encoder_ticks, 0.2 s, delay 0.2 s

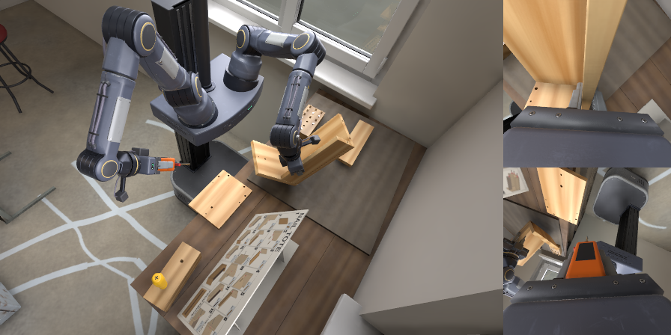R joints 47 10 -24 99 14 93 -11, 205 -441 234, 4 67 -74, -88 -32 -34, 42. L joints -26 72 33 65 -73 83 119, 531 -109 134, 31 30 -90, 71 -70 1, 16. Torso joints 588. Base. Camera 653 -681 970, -26 47 -84, 79 60 9
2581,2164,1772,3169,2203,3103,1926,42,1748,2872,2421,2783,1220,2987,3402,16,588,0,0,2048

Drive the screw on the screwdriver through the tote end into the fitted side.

2544,1955,1797,3179,1989,3056,1815,32,1649,2914,2316,2830,1097,3031,3502,0,589,0,0,2048
